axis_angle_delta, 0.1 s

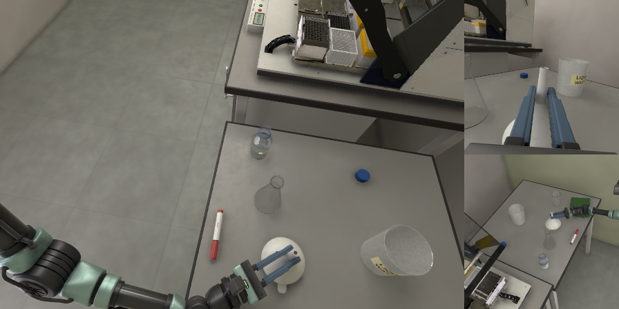R 633 -132 104, 91 42 0, 42 -91 0, 18. Camera 456 -203 713, 8 50 -86, 100 -7 5

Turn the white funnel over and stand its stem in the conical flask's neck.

position: -0.1 0.1 2.3; rotation: 0.88 -0.43 0.19 0.1; gripper: 1.2
